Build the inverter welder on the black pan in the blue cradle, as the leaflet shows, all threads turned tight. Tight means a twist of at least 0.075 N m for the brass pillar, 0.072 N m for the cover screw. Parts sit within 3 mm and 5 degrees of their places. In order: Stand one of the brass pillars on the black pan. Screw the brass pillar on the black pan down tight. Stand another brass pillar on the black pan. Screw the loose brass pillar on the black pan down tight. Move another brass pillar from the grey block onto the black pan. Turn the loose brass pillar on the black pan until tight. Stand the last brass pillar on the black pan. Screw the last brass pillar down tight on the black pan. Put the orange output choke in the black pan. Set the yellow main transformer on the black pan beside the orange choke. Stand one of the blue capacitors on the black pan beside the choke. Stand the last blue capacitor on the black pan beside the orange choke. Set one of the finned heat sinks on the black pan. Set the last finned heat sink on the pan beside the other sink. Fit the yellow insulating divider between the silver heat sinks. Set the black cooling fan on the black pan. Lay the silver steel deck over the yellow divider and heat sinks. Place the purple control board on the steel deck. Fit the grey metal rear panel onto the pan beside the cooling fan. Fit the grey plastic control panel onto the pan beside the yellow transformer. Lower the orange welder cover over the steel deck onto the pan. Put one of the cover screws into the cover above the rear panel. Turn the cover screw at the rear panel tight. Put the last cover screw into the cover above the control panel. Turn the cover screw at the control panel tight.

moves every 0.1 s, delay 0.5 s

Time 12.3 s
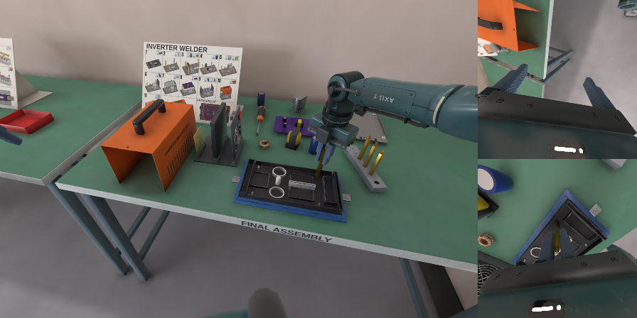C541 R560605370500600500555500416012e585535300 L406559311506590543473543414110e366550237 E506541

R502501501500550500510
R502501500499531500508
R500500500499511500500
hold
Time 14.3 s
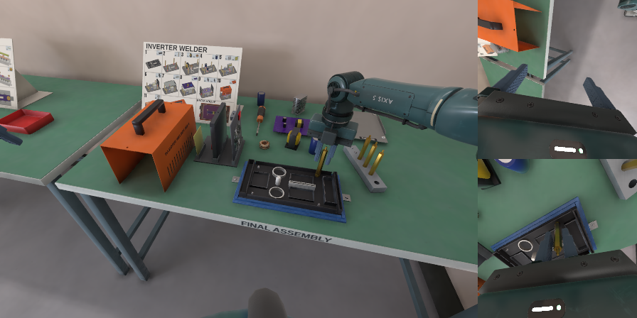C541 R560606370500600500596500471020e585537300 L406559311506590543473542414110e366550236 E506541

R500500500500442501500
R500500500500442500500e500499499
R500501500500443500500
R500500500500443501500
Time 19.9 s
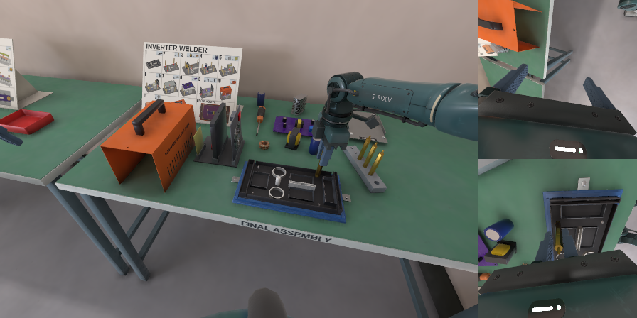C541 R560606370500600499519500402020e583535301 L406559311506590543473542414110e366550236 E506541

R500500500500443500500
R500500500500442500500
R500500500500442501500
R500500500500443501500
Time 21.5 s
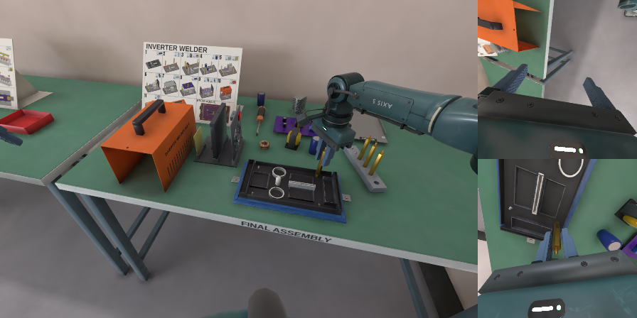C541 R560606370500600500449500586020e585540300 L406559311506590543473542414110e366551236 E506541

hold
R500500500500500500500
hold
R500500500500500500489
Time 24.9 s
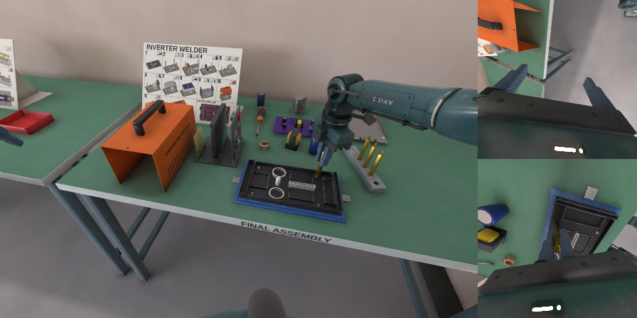C541 R560607370499600500503500400012e584536300 L406560311506590543473542414110e366551236 E506541

R500500500499502500500
R500500500499496500500
R499500499500475500500 L500500500
R500500499500454500500
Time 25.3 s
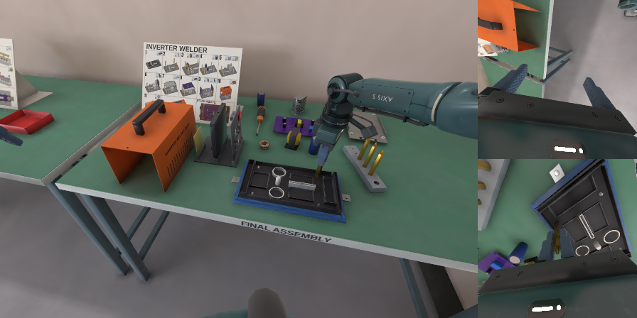C541 R560606370499600500430500429018e583533301 L406559311506590543473542414110e366550236 E506541

R501500500500444500500
R500500501500443500500
R500501500500442500500
R500500499500442501500
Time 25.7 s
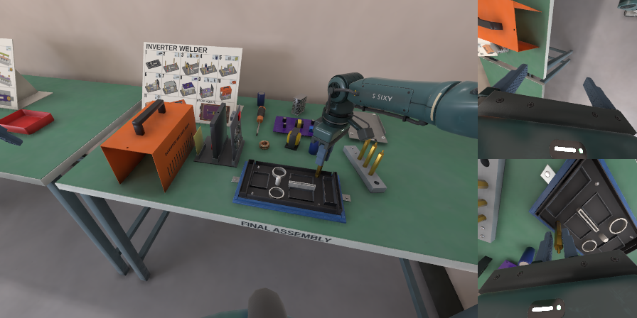C541 R560606370499600500432499427020e583534301 L406559311506590543473542414110e366550236 E506541

R501500500501442501500
R500500500501442500500
R499500500500442500500
R499500500500442500500
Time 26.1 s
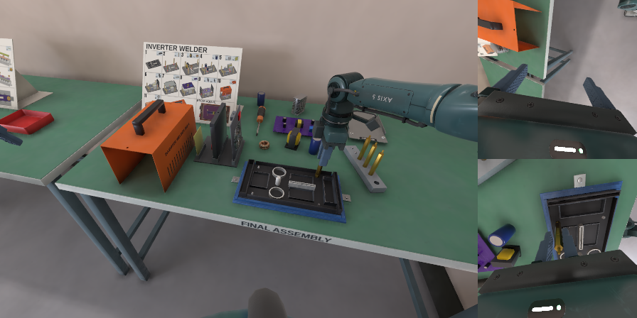C541 R560606370500600499508499400020e583536301 L406559311506590543473542414110e366550236 E506541

R500501500500442500500
R500500500500443501500
R500500500500443501500
R500500500500443500500
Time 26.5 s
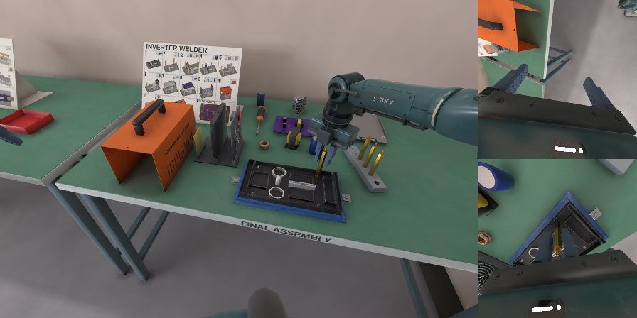C541 R560606370500600500582500442020e584537300 L406559311506590543473542414110e366550236 E506541

R500500500500442500500
R500500500500442501500
R501500500500443501500
R500500500501443500500
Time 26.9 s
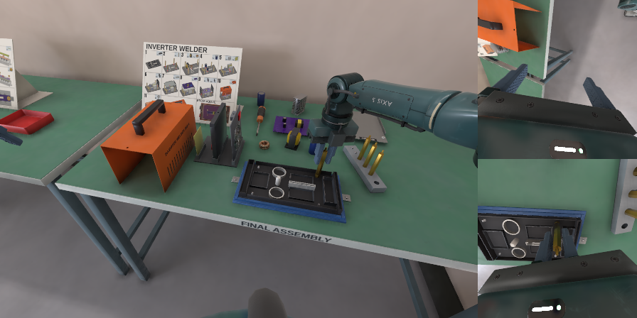C541 R560606370499600500597501525020e585538300 L406559311506590543473542414110e366550236 E506541

R500500500501442500500
R500500500500442500500e500499500
R501500500499442500500
R500500500500442501500
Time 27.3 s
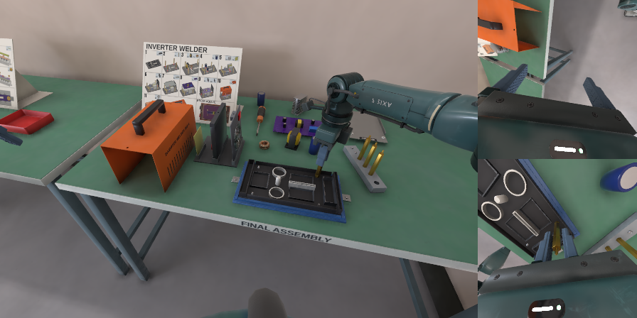C541 R560606370500600499543501590020e585540300 L406559311506590543473542414110e366550236 E506541

R500501500500442501500
R500500500500446500500
R500500500500466500500
hold
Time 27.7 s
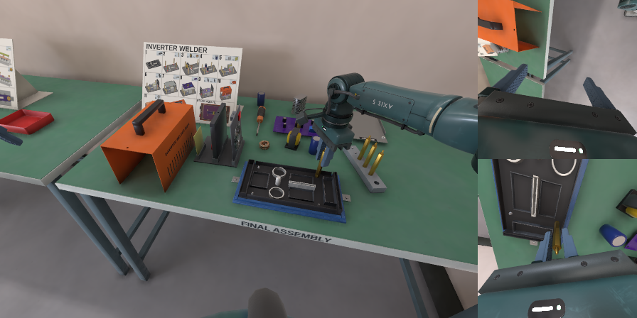C541 R560607370500600500458500591020e585540300 L406560311506590543473542414110e366551236 E506541

R500500500
R500500500500500500500
hold
R500500500500500500489
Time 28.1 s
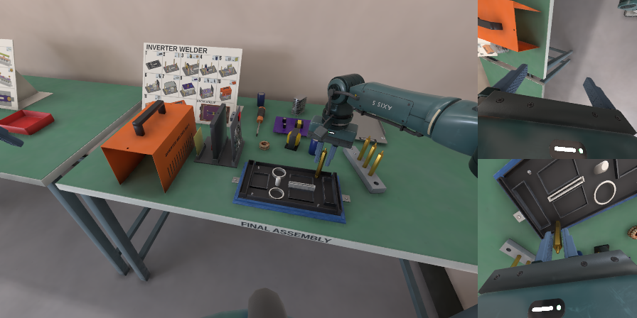C541 R560607370500600500406500533020e585541300 L406560311506590543473542414110e366551236 E506541

hold
hold
hold
R500500500500504500500
R500500500500524500500
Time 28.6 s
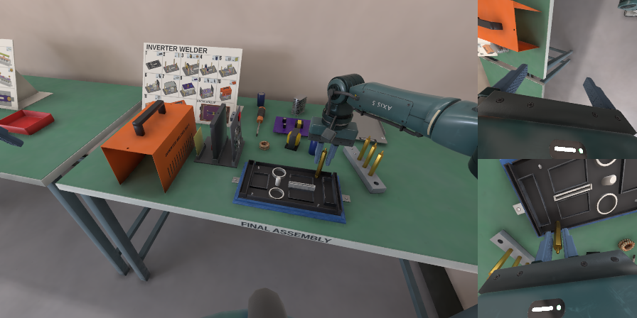C541 R560607370500600500404500529020e585541300 L406560311506590543473542414110e366551236 E506541

R500500500500546500500
R500500500500556499500
R500500500500558499500
R500500500500557500500e499495501 Le500500501
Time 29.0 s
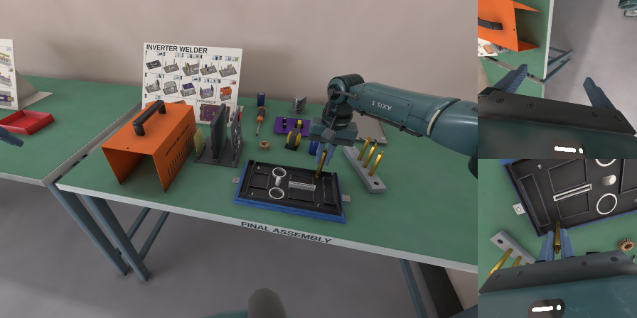C541 R560607370500600500404500530012e585541300 L406560311506590543473542414110e366551236 E506541

R500500501500558500500
R500500501500558500500
R500500501500558500500
R500500501500558500500
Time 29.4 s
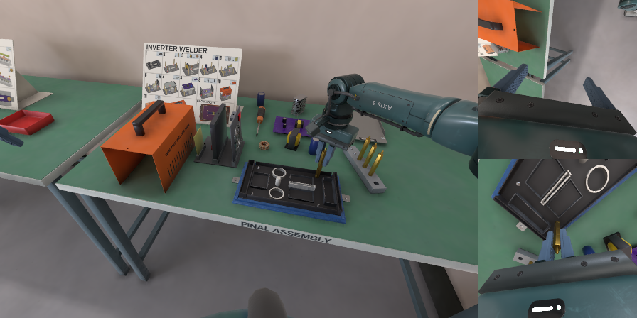C541 R560607370500600500444500583012e585541300 L406560311506590543473542414110e366551236 E506541

R500500501500558500500
R500500501499558500500
R500500502499558500500
R500500502500558500500
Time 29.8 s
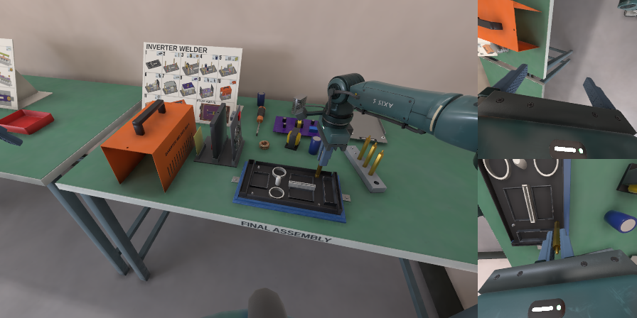C541 R560606370500600500527500596012e585539300 L406559311506590543473542414110e366550236 E506541

R500500501500558499500
R500500502500557500500
R500500502500558500500e497495501
R501500502500558500500
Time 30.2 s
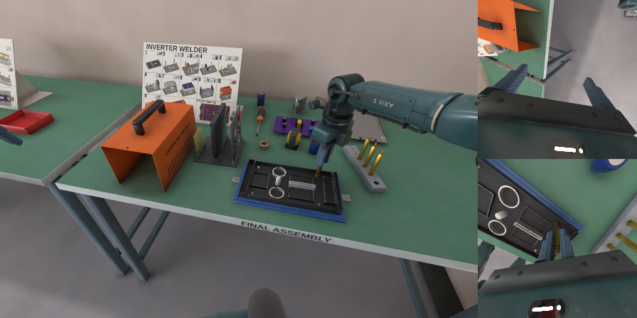C541 R560606370500600500591501541012e585538300 L406559311506590543473542414110e366550236 E506541

R501500502500558500500
R501500502500558499500
R501500502500558499500
R501500501500558500500
